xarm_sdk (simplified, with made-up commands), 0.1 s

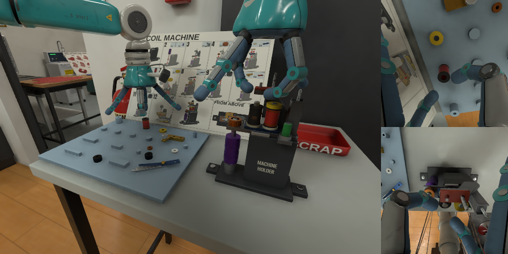R 430 37 155, 0 -1 -100, -69 -72 0, 27, tips 0 -20 111, 94 0 110, 0 20 111, -94 0 110. L 533 322 56, 0 -1 -100, -86 -52 1, 28, tips 0 20 111, 95 0 110, 0 -21 111, -94 0 111. Base. Head 22 24. Camera 162 35 216, 85 34 -41, 37 -93 0
right.set_servo_cartesian([430.4, 37.4, 155.3, 179.8, -0.2, -43.8])
right.set_gripper_position(179)
right.move_thumb(0.0, -20.0, 111.4)
right.move_index(94.5, 0.0, 110.1)
right.move_middle(0.0, 20.0, 111.4)
right.move_ring(-94.4, 0.0, 110.2)
left.set_servo_cartesian([533.0, 321.7, 55.7, 179.6, -0.5, -58.9])
left.set_gripper_position(189)
left.move_thumb(0.0, 20.5, 110.7)
left.move_index(94.7, 0.0, 110.0)
left.move_middle(0.0, -21.0, 110.9)
left.move_ring(-93.6, 0.0, 110.8)
base.move(0.0, 0.0, 0.0)
head.move(22.0, 24.1)

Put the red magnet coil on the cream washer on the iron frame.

right.set_servo_cartesian([430.8, 37.0, 149.8, 179.9, -0.2, -43.8])
right.move_thumb(0.0, -19.9, 111.4)
right.move_index(97.1, 0.0, 107.5)
right.move_middle(0.0, 19.5, 111.2)
right.move_ring(-96.4, 0.0, 108.4)
left.set_servo_cartesian([533.1, 321.5, 55.5, 179.6, -0.3, -58.8])
left.move_thumb(0.0, 19.6, 110.8)
left.move_index(96.1, 0.0, 108.6)
left.move_middle(0.0, -21.1, 110.8)
left.move_ring(-96.7, 0.0, 107.8)
base.move(0.1, 0.0, 0.0)
